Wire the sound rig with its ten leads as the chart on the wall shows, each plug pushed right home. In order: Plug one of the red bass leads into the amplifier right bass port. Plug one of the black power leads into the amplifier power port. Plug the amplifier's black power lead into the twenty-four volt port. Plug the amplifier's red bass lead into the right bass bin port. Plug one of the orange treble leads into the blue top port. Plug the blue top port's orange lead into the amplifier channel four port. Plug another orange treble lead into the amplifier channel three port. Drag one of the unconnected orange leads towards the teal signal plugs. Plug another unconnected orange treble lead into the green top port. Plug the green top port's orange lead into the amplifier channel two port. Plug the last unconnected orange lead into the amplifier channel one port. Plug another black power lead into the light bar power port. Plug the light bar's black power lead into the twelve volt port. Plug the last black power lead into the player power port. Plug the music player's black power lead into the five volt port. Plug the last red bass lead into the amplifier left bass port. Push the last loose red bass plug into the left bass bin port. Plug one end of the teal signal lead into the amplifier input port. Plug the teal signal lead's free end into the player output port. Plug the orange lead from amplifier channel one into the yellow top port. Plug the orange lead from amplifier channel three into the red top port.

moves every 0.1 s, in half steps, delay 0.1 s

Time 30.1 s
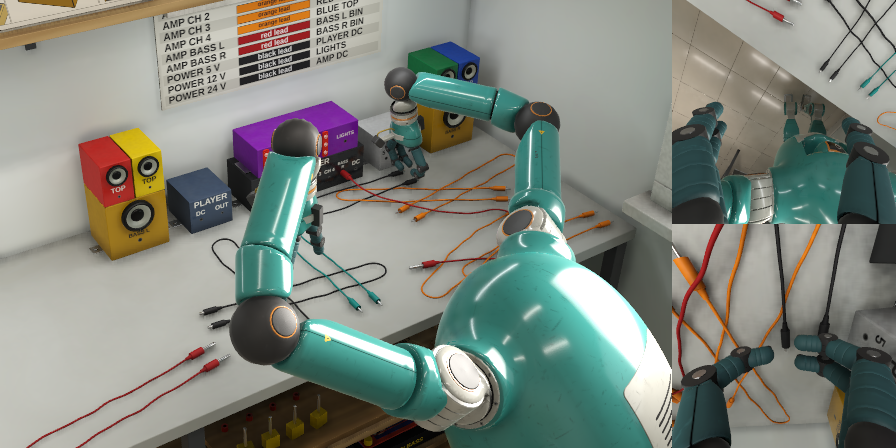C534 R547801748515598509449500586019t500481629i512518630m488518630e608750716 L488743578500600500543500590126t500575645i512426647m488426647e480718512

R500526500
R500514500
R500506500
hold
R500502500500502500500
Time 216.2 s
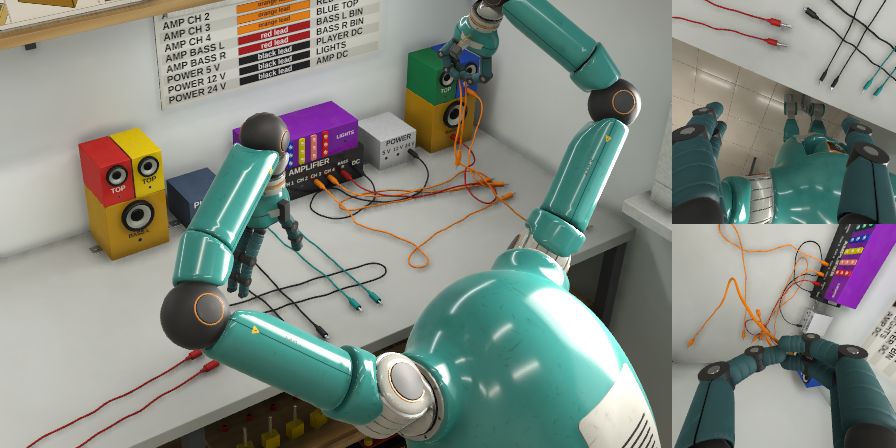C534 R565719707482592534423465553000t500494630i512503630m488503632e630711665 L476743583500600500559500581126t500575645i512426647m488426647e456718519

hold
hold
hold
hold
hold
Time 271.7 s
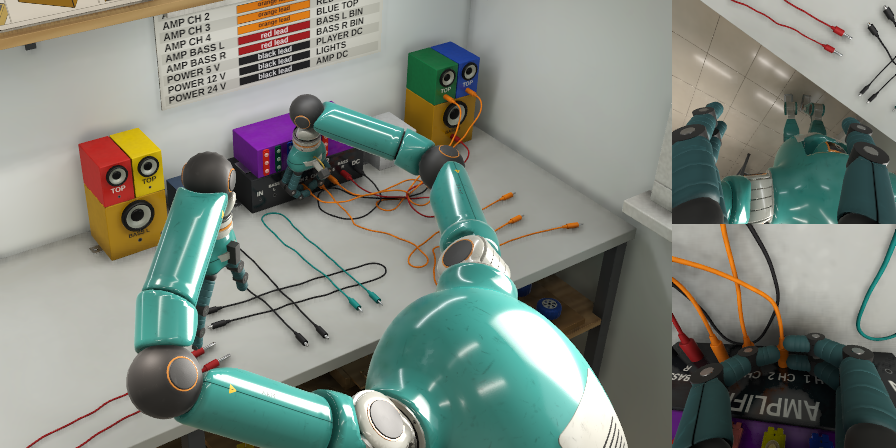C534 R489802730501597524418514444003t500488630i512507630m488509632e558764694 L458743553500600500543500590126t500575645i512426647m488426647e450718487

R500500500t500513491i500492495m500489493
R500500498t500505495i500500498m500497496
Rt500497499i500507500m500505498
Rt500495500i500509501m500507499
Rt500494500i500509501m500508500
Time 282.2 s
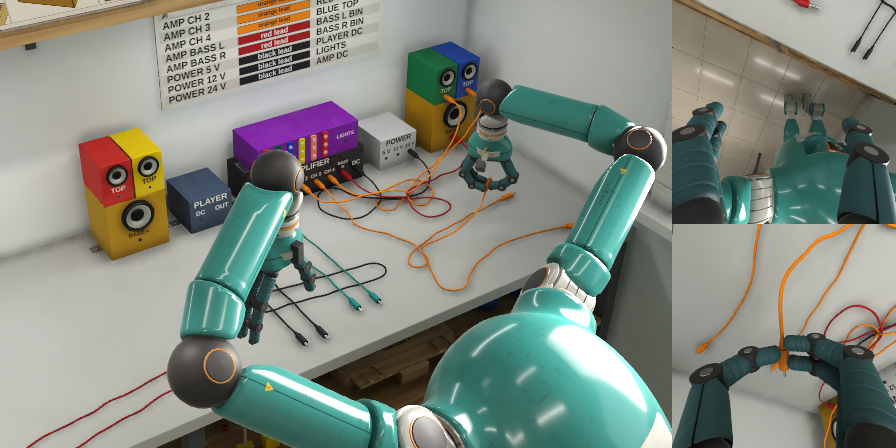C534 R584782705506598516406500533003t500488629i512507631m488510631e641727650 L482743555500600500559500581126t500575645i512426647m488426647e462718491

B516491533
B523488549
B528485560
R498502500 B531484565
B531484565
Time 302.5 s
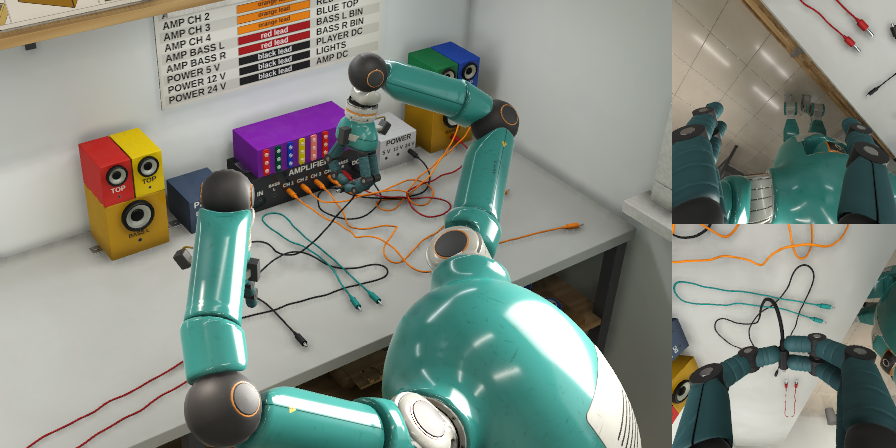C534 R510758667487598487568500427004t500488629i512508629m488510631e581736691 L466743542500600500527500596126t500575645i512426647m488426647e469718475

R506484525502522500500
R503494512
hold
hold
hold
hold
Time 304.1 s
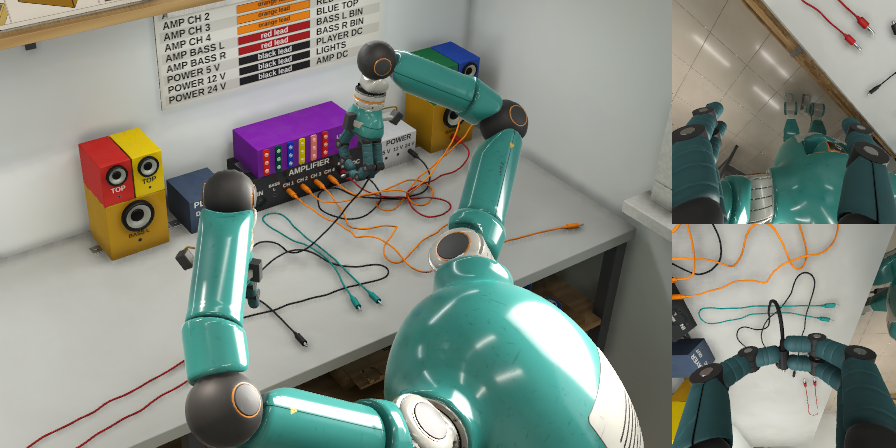C534 R513755672485598490557500418004t500488629i512508629m488510631e586734688 L467743541500600500527500596126t500575645i512426647m488426647e470718475

hold
R505510523500518500500
R511520549500540500500
R517528570500558500500
R520532584500570500500
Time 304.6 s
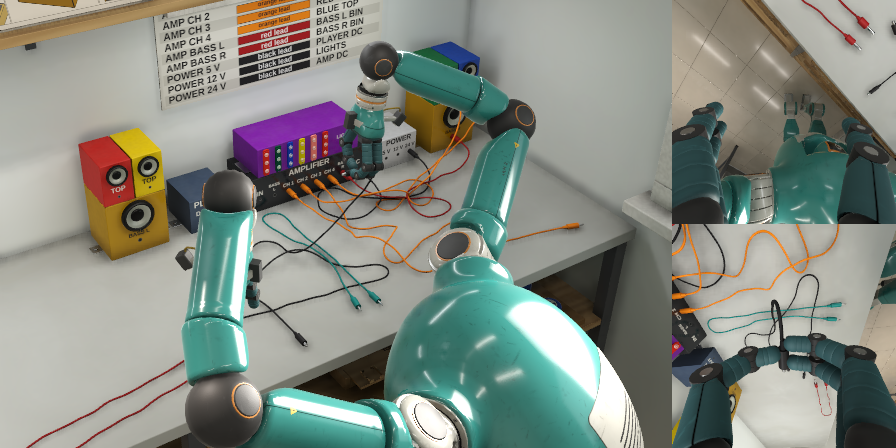C534 R514757677484598492545500411004t500488629i512508629m488510631e590733685 L467743541500600500527500596126t500575645i512426647m488426647e470718475

R522536589500574500500
R520536590500576500500
R520536592500576500500
R520536592500574500500
R522536591500574500500e495504505
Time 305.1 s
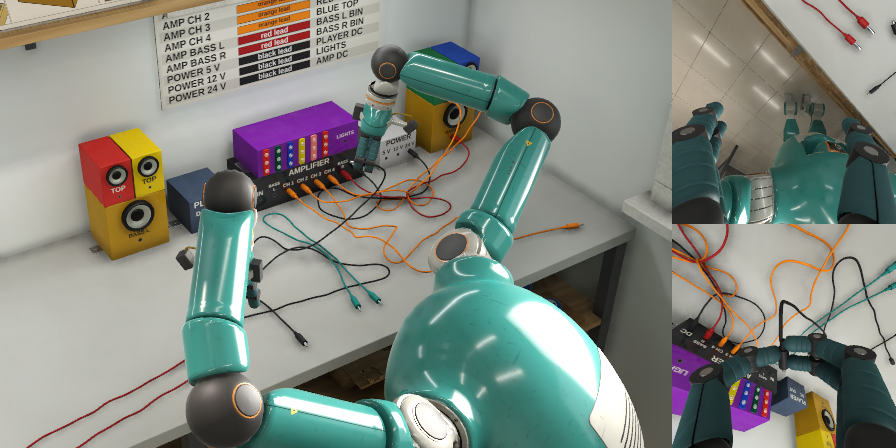C534 R520768704483599505471500404004t500488629i512508629m488510631e599727677 L467743541500600500527500596126t500575645i512426647m488426647e470718475

R518536590500574498500e487510515
R508540594500570498500e474506520
R499542598500562500500
R482536586502538500500
R470530568502514500500
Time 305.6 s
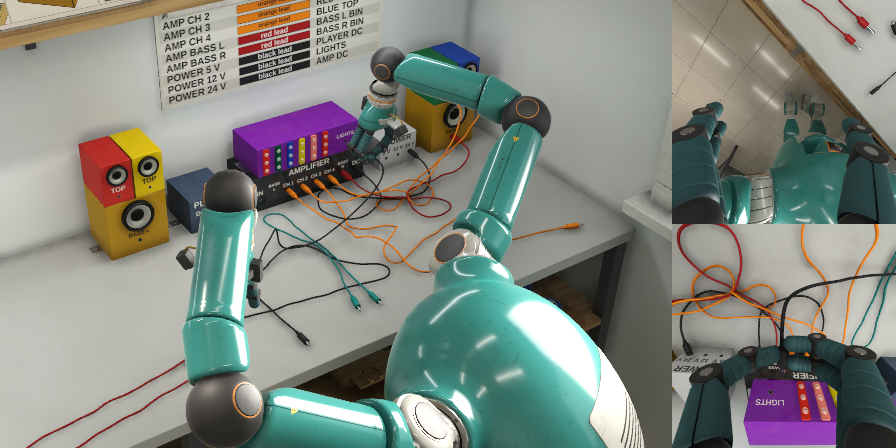C534 R523777727490599512422499437004t500488629i512508629m488510631e593729682 L467743541500600500527500596126t500575645i512426647m488426647e470718474

R473518543
R483508524
R492502510
hold
hold
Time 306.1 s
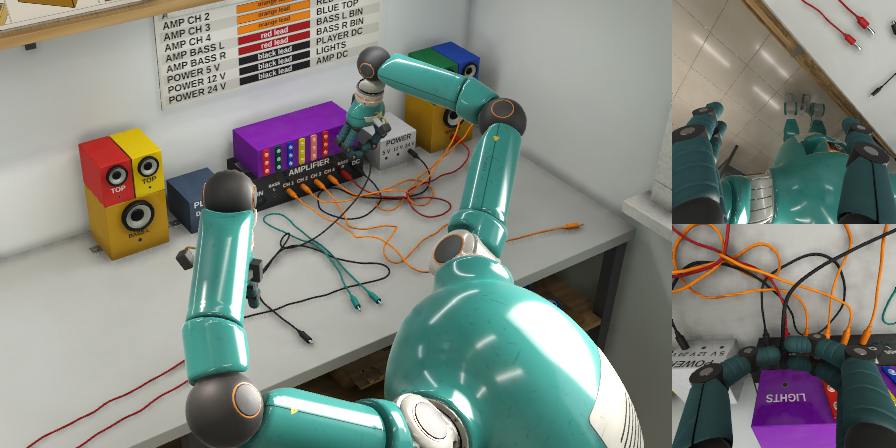C534 R518782738491599513418500442004t500488629i512508629m488510631e585734688 L467743541500600500527500596126t500575645i512426647m488426647e470718474

hold
R500500500
hold
hold
hold
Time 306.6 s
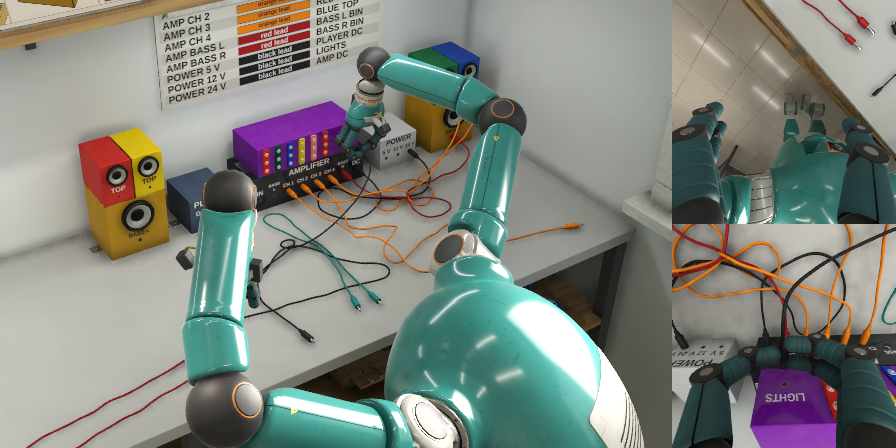C534 R518782738491599513418500442004t500488629i512508629m488510631e585733688 L467743541500600500527500596126t500575645i512426647m488426647e470718474

R498500502
R495498507
R494498510
R494498510
R494498510500498500500
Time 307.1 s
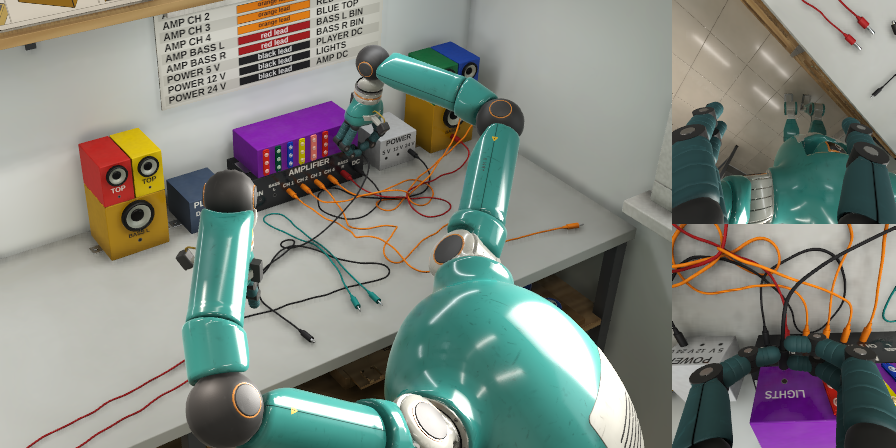C534 R517782740491599513419500442004t500488629i512508629m488510631e583734689 L467743541500600500527500596126t500575645i512426647m488426647e470718475

R494498510
R494500510
R494498510
R494498510
R494502510
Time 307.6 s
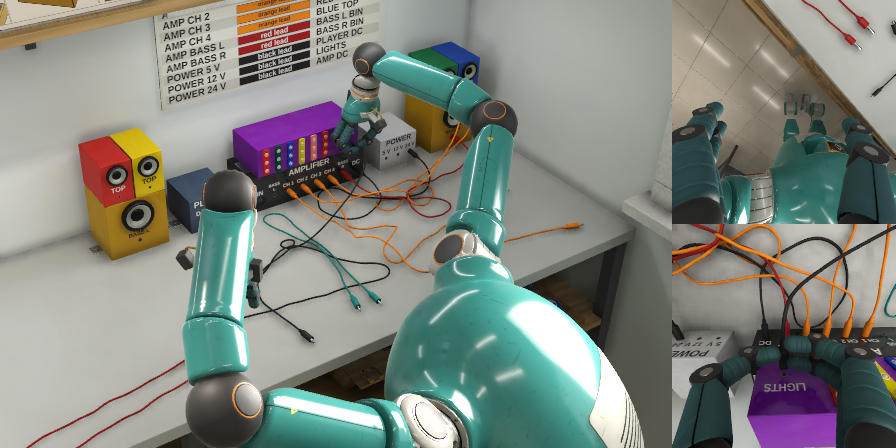C534 R515781742490599513419500441004t500488629i512508629m488510631e581736690 L467743541500600500527500596126t500575645i512426647m488426647e470718475

R494506510
R495504507
R495500507
R494500510
R492500512502500502500
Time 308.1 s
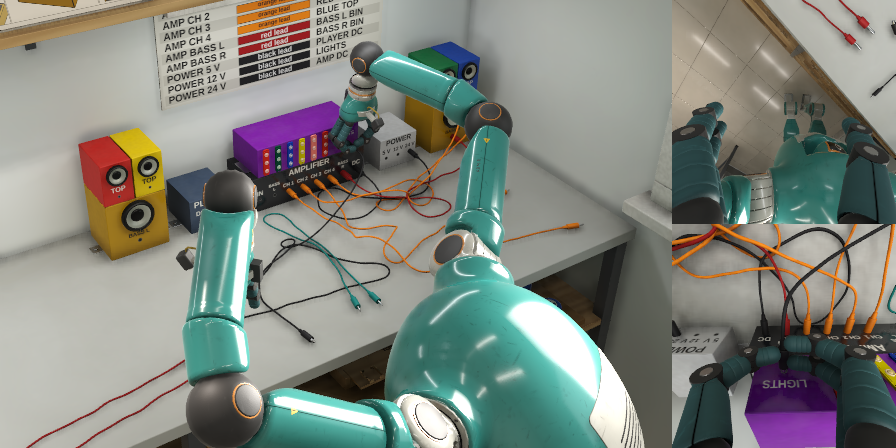C534 R514782744491599513419500441004t500488629i512508629m488510631e578738691 L467743541500600500527500596126t500575645i512426647m488426647e470718474

R491498514505500503500
R489498515505500503500
R487500517505500503500
R486500519505500503500
R487500517503500503500t500514491i500490495m500487493
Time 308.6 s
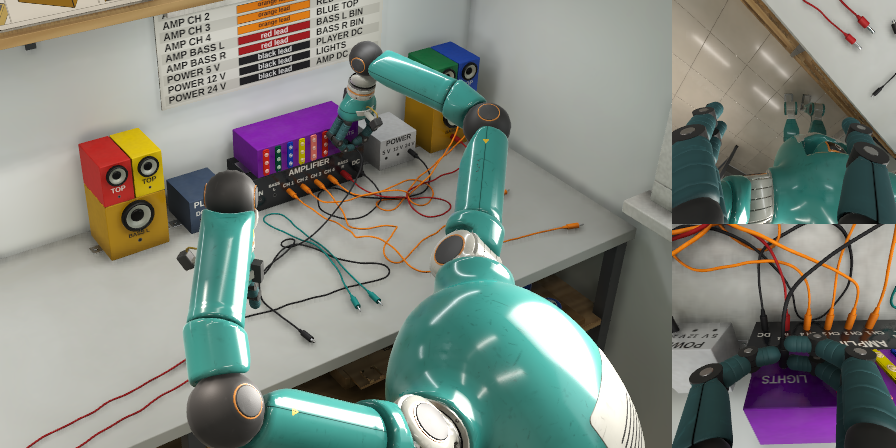C534 R513782746489598515419500441004t500488629i512508629m488510631e578738692 L467743541500600500527500596126t500575645i512426647m488426647e470718474

hold
hold
hold
R493500508i500491495
R498500500t500508494i500496497m500493495
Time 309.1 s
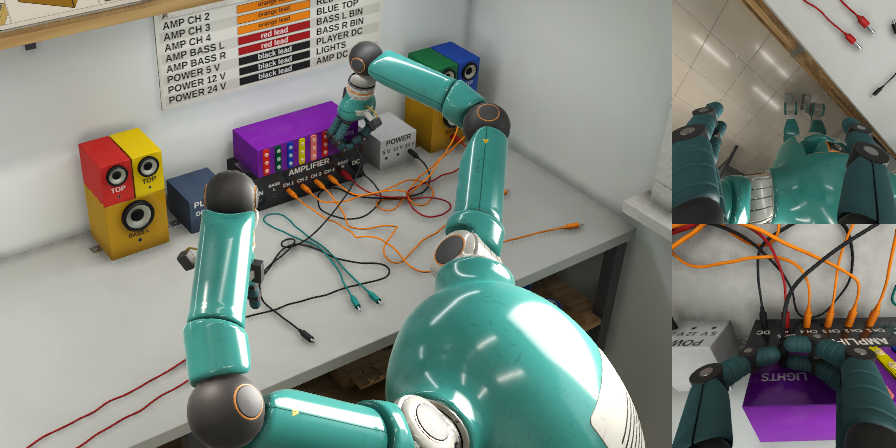C534 R513782746489598516419500441004t500488630i512508629m488510631e577738692 L467743541500600500527500596126t500575645i512426647m488426647e470718474

R500502500t500500498i500504500m500502498
Rt500495500i500508501m500506499
R498500500t500494501i500508502m500507500
Rt500494501i500507502
Rt500497500i500503501
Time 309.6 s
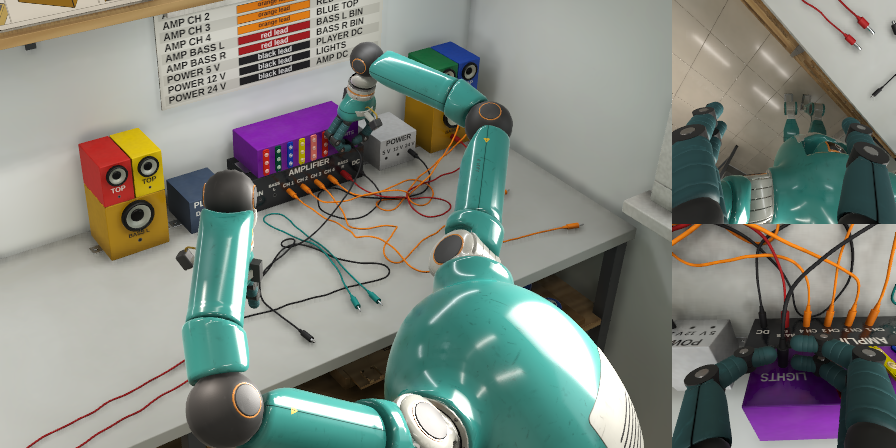C534 R512782746488598517419500441015t500483630i512515630m488515631e579737691 L467743541500600500527500596126t500575645i512426647m488426647e470718475

Rt500499500i500501500m500501500
Rt500501500
hold
R503486495
R509460486
R524448462t500499500m500501500
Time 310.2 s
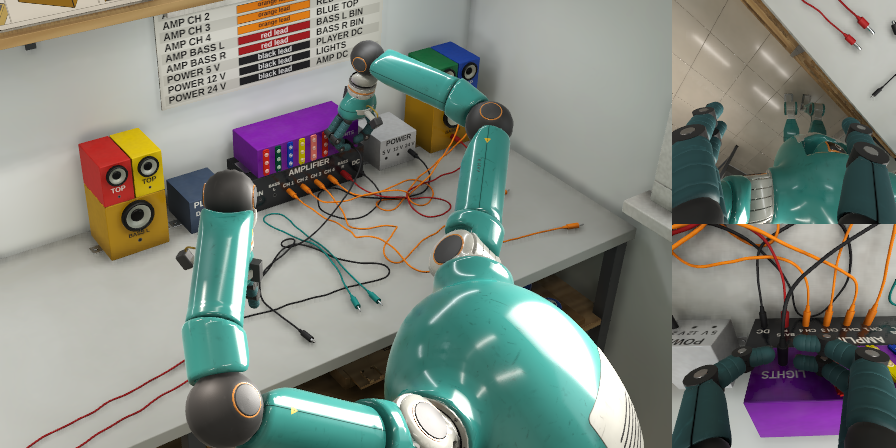C534 R513778744488598516419500441017t500482629i512517630m488517631e580736691 L467743541500600500527500596126t500575645i512426647m488426647e470718475

R545456433498498498500
R549474407497488497500i500501500
R538492393497472497500t500499500
R516504394497454497500
R492512399498436498500
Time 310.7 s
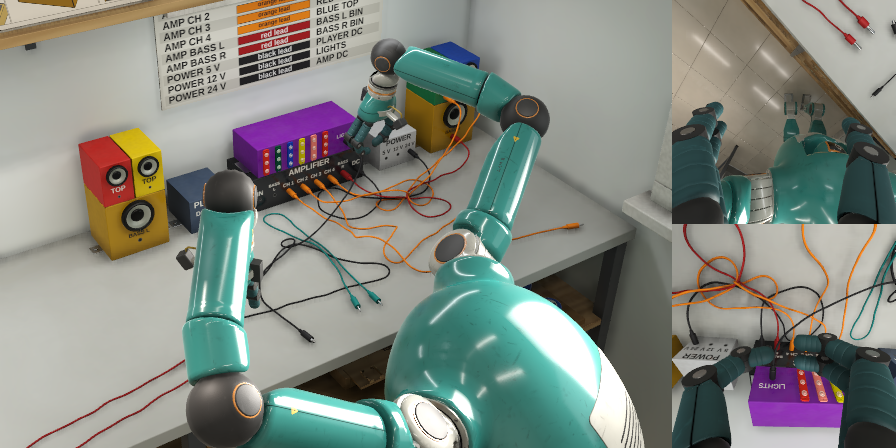C534 R523772720487598513432501426019t500481630i512518631m488518631e597728680 L467743541500600500527500596126t500575645i512426647m488426647e470718475

R478516407498426498500
R472516410498424498500e506522509
R471514412498426498500
R471514414498426500500
R471516414498426500500
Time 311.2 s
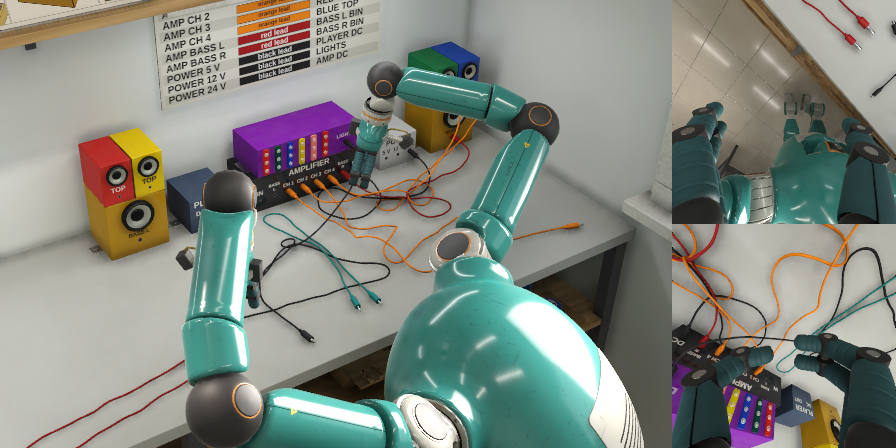C534 R516775698483598503488501401019t500481630i512518631m488518631e599732680 L467743541500600500527500596126t500575645i512426647m488426647e470718475

R471516414500426500500
R471514412500424500500
R471514412500424500500
R471514412498426500500
R471514414498426500500
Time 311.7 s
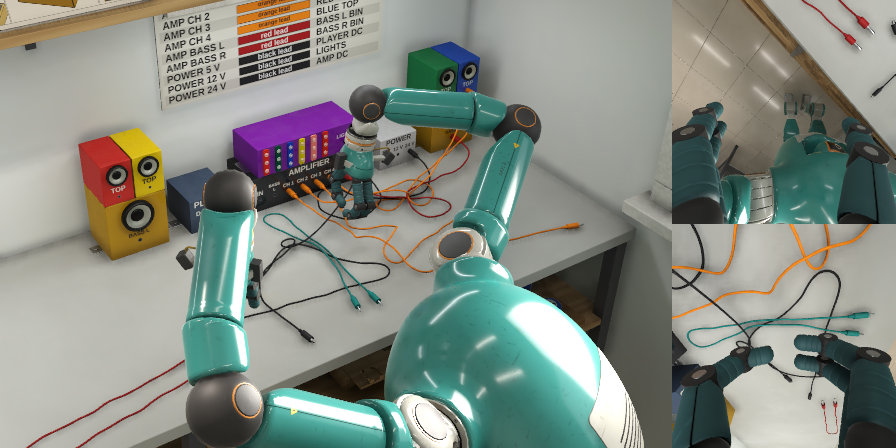C534 R508779673485599491556501417019t500481630i512518631m488518631e592736686 L467743541500600500527500596126t500575645i512426647m488426647e470718475

R471516414500426500500
R471514412500426500500
R471514412500426500500
R471514414500426498500
R469514415500426498500e380526512
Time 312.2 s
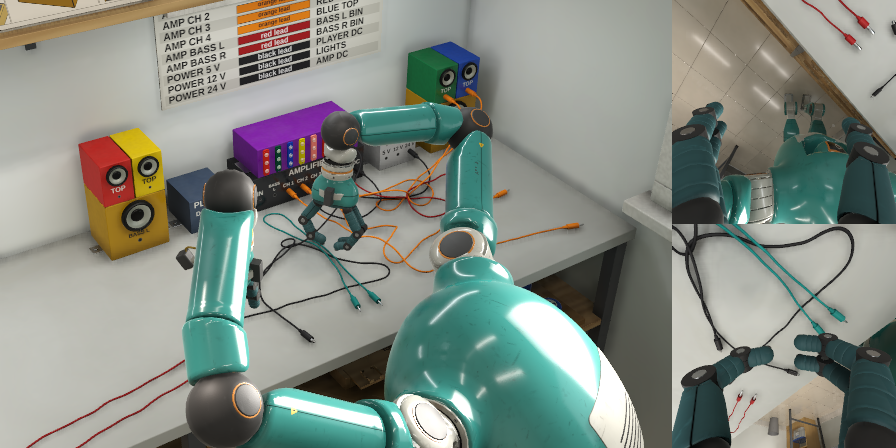C534 R501783649495599484597501474019t500481630i512518631m488518631e570742695 L467743541500600500527500596126t500575645i512426647m488426647e470718475

R469514413498426500500e377526500
R471514412498426500500e372528487
R471516412500426500500
R470514420500434500500
R475510432498444500500
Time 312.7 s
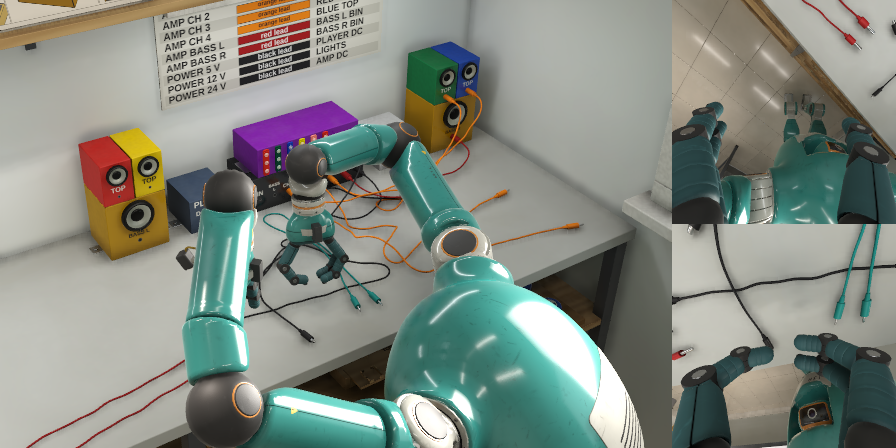C534 R493787625508599485590500543019t500481630i512518631m488518631e535750693 L467743541500600500527500596126t500575645i512426647m488426647e470718475

R483508449498458500500
R491504467500472502500
R496502482500486502500
hold
hold
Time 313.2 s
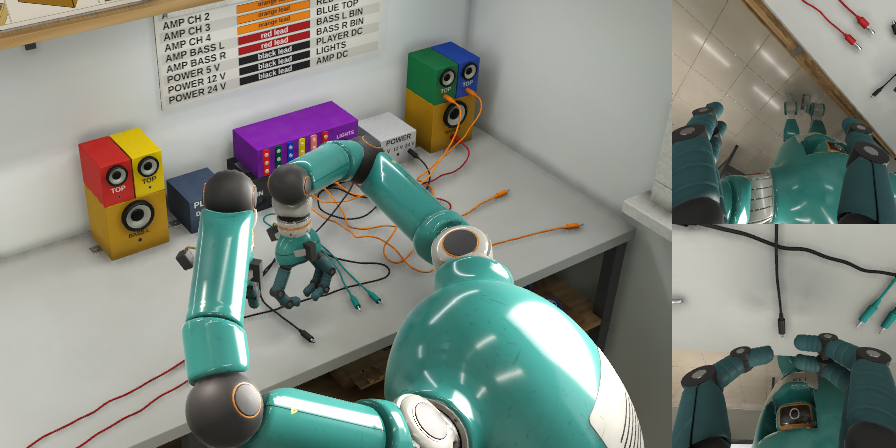C534 R490788615511599487574500567019t500481630i512518631m488518631e517754685 L467743541500600500527500596126t500575645i512426647m488426647e470718475

hold
R500528498e502506502
R499554494e504518507
R498564492500502498500
R499562494
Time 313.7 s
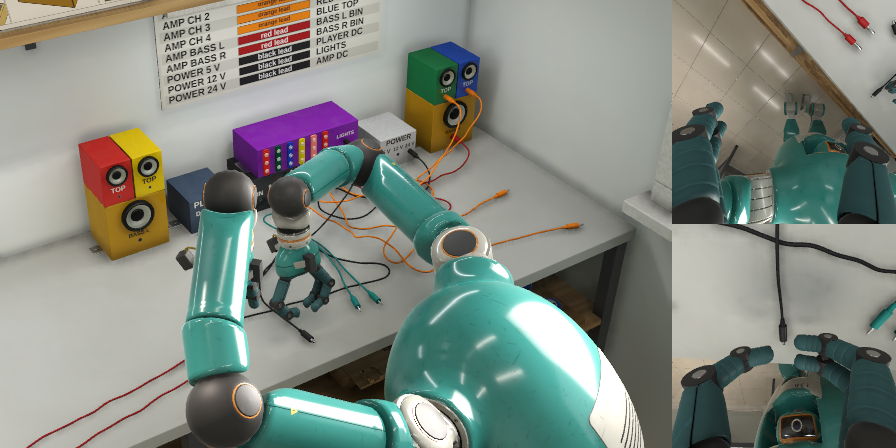C534 R489796614511598487575500566019t500481630i512518631m488518631e518756686 L467743541500600500527500596126t500575645i512426647m488426647e470718474

R499554496
R500542498
R500526500
R500516500
hold
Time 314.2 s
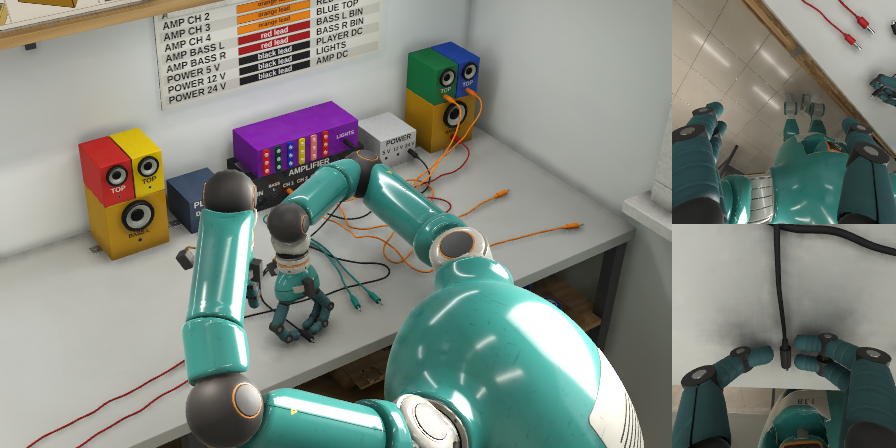C534 R489807613512598487575500566019t500481630i512518630m488518631e517763686 L467743541500600500527500596126t500575645i512426647m488426647e470718475

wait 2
R500502500t500505500i500496501m500495500
R502502502
R502500502t500505500m500495500
Rt500504500i500496501m500495500
Rt500503500i500496501m500495500
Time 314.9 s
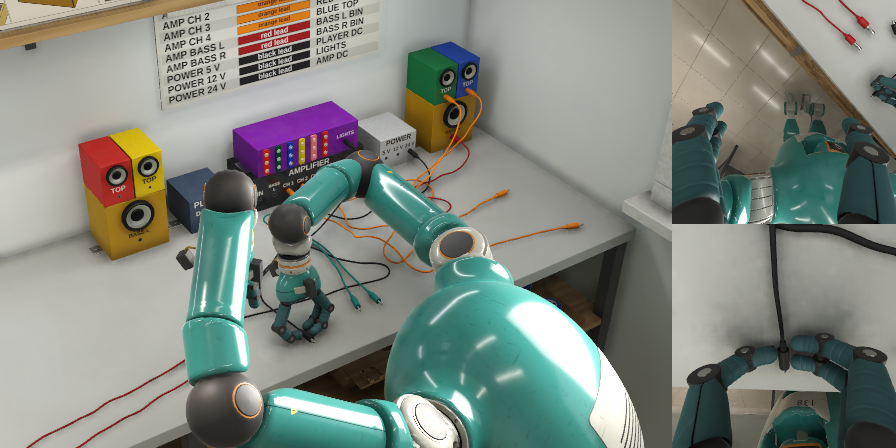C534 R490808614512598487575500566011t500485630i512514630m488513631e518763687 L467743541500600500527500596126t500575645i512426647m488426647e470718475

Rt500501500i500496501m500495500
Rt500498500i500496501m500500499
Ri500496500m500501499
Rt500501499i500501500m500498499
Rt500507496i500498498m500494497
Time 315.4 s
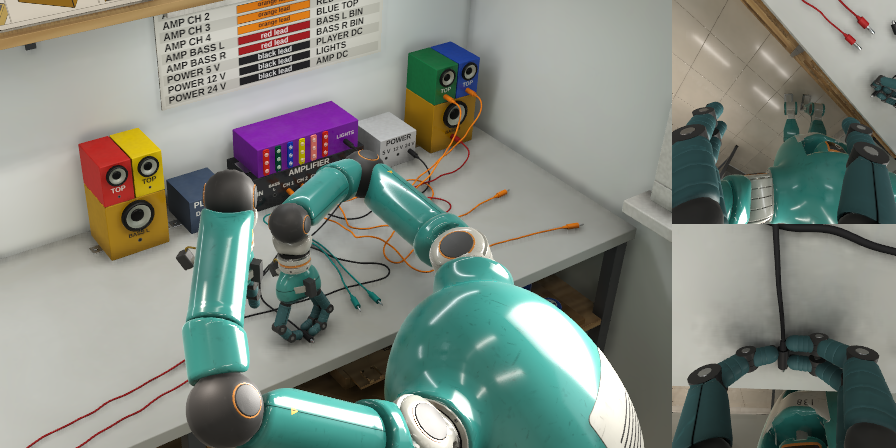C534 R490808614512598487575500566008t500485630i512509630m488511631e518763687 L467743541500600500527500596126t500575645i512426647m488426647e470718475

Rt500512493i500495497m500490495
Rt500514491i500491495m500488494
hold
R500484500t500510494i500493497m500490495
R500454500i500494497
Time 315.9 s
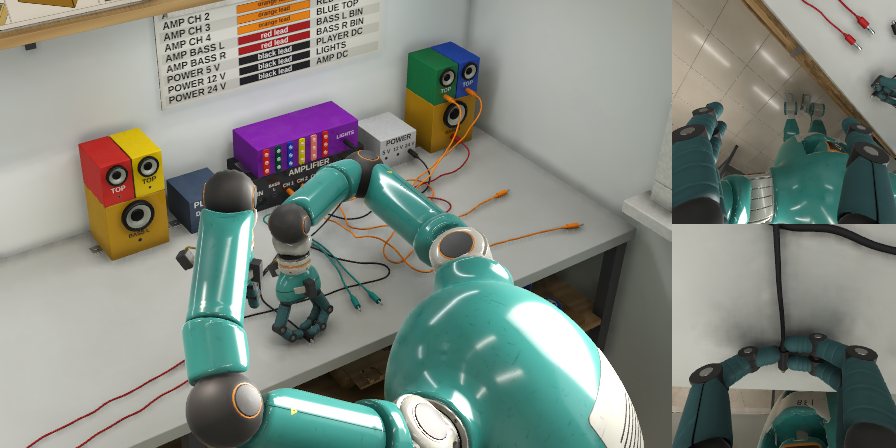C534 R490808614512598487575500566004t500488629i512509629m488510631e518763687 L467743541500600500527500596126t500575645i512426647m488426647e470718475

R505428511500508500500
R511412532500524500500t500510494
R518424562500542500500e577448532
R526456591500560500500i500493497m500490495
R531478606500572500500i500494497
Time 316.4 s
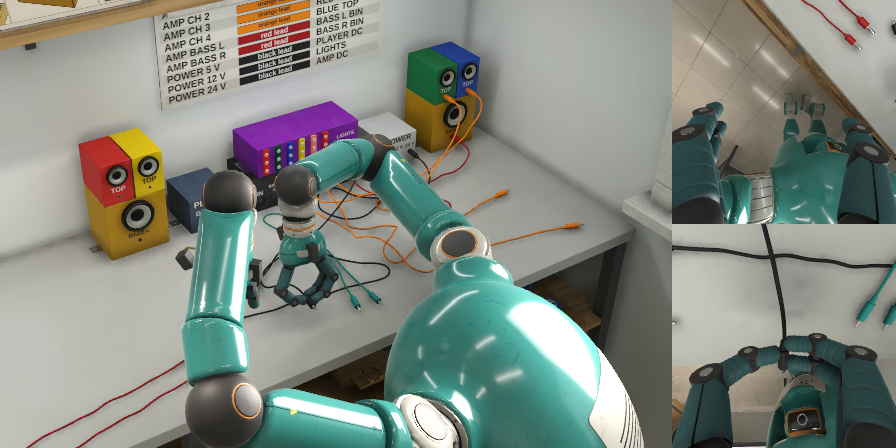C534 R492790621509598485585500552004t500488629i512509629m488510631e526753690 L467743541500600500527500596126t500575645i512426647m488426647e470718475

R532486610500576500500
R530486608500576500500
R530488608500576500500
R532488608500574500500
R530486610500574500500e610466470
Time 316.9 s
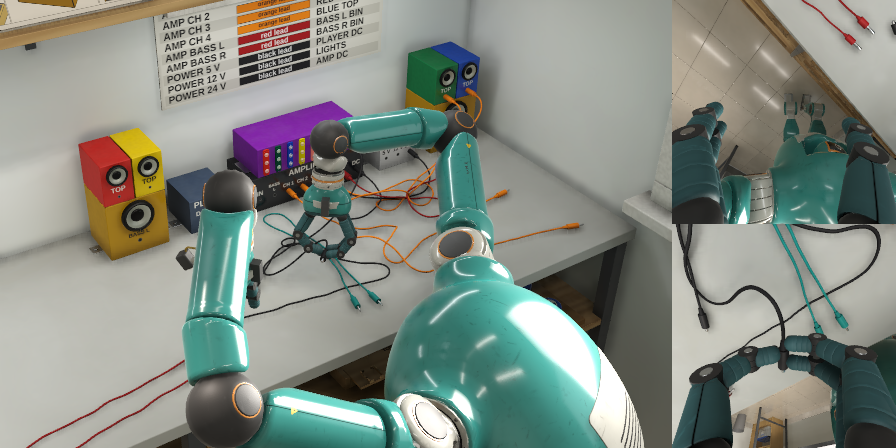C534 R500785651497598482599500484004t500488629i512509630m488509631e567743695 L467743541500600500527500596126t500575645i512426647m488426647e470718474

R528488602500570498500
R523490585500558500500t500511493i500493496
R518494564502544500500t500510494i500493497
R510494539502528500500
R505498521502514500500
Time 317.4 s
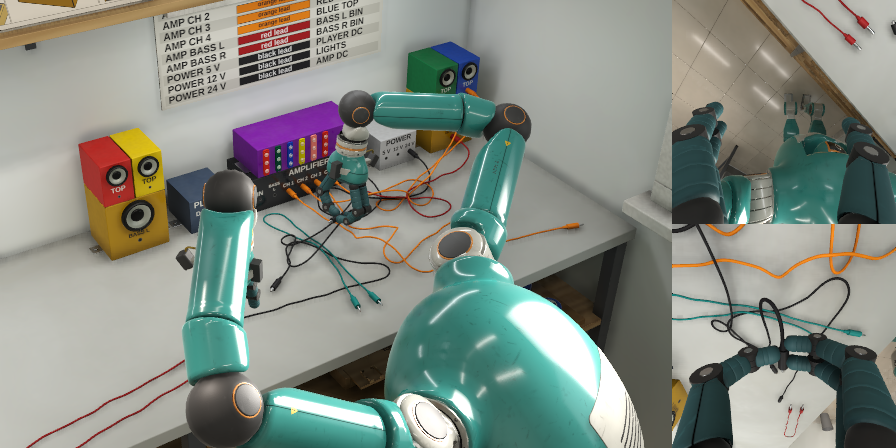C534 R507782676488598487573500432004t500488629i512509630m488510631e588736688 L467743541500600500527500596126t500575645i512426647m488426647e470718474

R502500508
hold
hold
hold
B500500499
